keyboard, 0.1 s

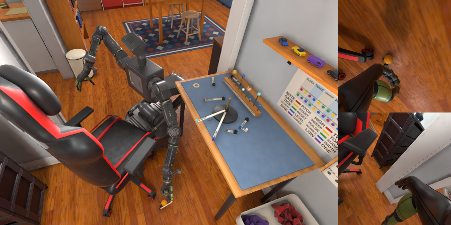R -661 937 1131, 0 100 0, -74 0 -67, 96, tips 15 -12 123, 21 106 124, 4 106 125, -13 107 122, -28 104 102. L 10 1426 433, 28 38 -88, 37 -89 -27, 3, tips 16 -41 123, 25 -59 125, 6 -58 124, -10 -43 56, -22 -42 51. Base. Camera 1604, 0 74 67, 100 1 0

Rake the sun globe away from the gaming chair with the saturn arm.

L> a6 r1 e1 x3
